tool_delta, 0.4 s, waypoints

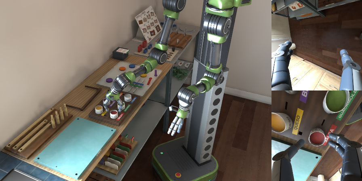R -152 1218 1569, 0 100 0, 100 0 7, 66, tips 0 -42 145, 12 41 147, -12 40 147. L 229 1139 1259, -35 83 -43, 43 55 72, 126, tips 0 75 145, 12 -74 147, -12 -74 147. Base. Camera 1305, 0 56 83, 100 0 0

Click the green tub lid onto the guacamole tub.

R643520487500500534501t500500500i500500500m500500500 L500500500500500500500 B500500500
